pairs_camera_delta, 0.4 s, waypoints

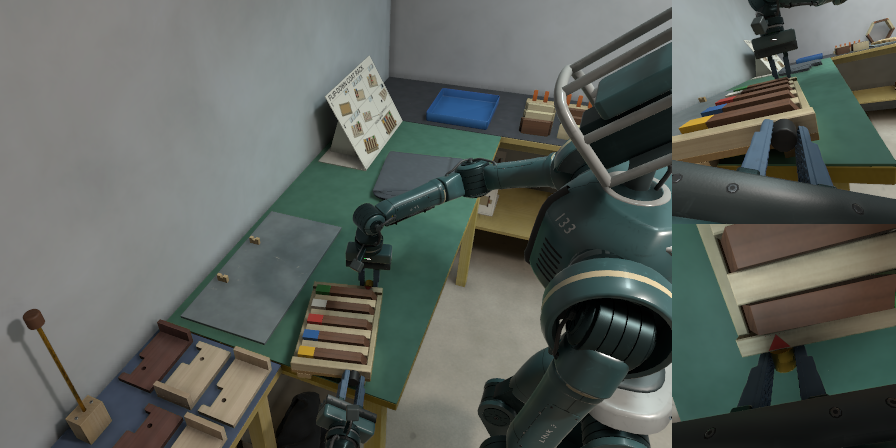R 86 155 1351, 4 80 60, -98 -7 16, 24. L 37 337 1126, 17 -60 78, 90 42 13, 25. Base. Camera 989, -3 -80 -60

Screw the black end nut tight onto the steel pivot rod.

R: position x=+0 y=+1 z=-1 rotation rx=-0.8 ry=+0.2 rz=+0.4 grip=-23 | L: position x=+1 y=+0 z=+2 rotation rx=-9.2 ry=+32.1 rz=-41.8 grip=-25 | base forward=+0 left=+0 turn_left=+0.0
